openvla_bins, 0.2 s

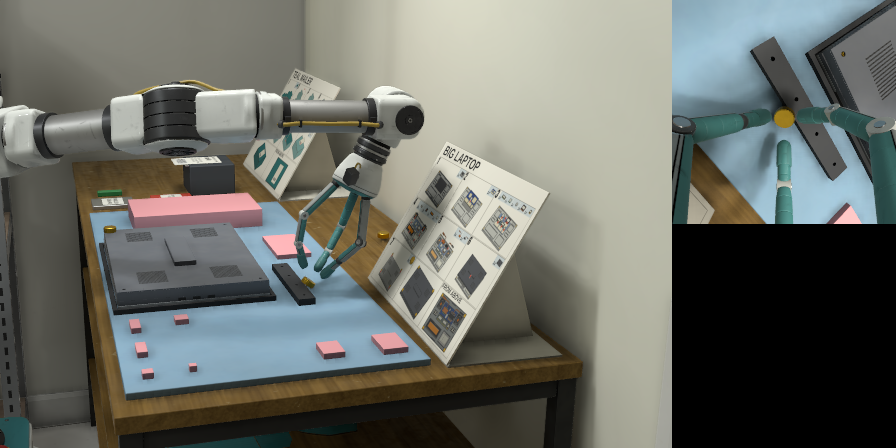R -33 73 1630, -43 90 13, -67 -41 62, 30, tips 0 -21 199, 19 11 200, -19 11 199. Base. Camera 553, 1 -96 -27

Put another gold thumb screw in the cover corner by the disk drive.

125 133 129 128 128 128 43 128 128 128 128 128 128 128 128 128 128 128 128
